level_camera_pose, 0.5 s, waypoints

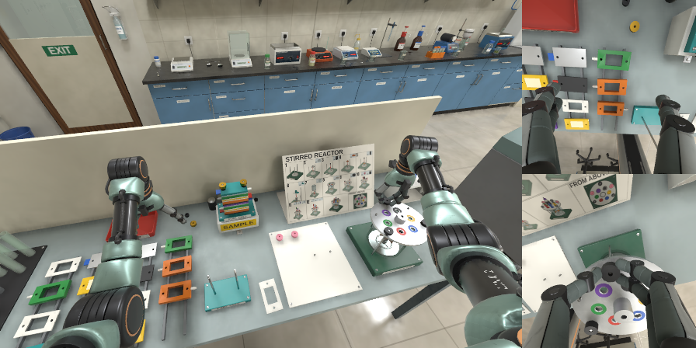R 461 603 514, 0 100 0, 100 0 -2, 16, tips 0 -17 145, 12 17 146, -12 16 146. L -333 592 404, 0 100 0, 98 0 21, 126, tips 0 75 145, 12 -74 147, -12 -74 147. Base. Head -12 42. Camera 795, 0 68 74, 100 0 0
R615651379500600500600500498016t500500500i500500500m500500500 L417648351500600500598500521126t500500500i500500500m500500500 B500500500 E500500

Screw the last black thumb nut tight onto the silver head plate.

R615650379499600500540500408002t500509497i500489496m500493498 B500501500
